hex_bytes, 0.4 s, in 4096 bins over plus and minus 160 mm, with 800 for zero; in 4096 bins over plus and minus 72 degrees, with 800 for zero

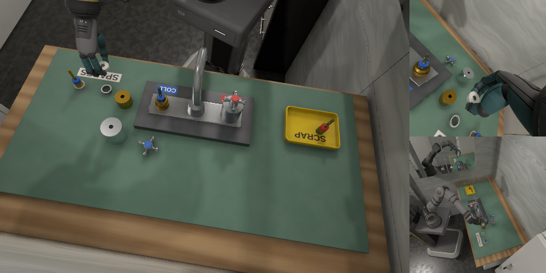R -222 468 373, 1 100 0, -15 0 -99, 20, tips 14 21 104, 20 54 105, 6 53 105. Base. Camera 616, 5 92 39, 100 -5 0

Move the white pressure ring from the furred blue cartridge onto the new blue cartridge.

40280D8BC7F9805A35EF48008008008008008007F980D809800800800
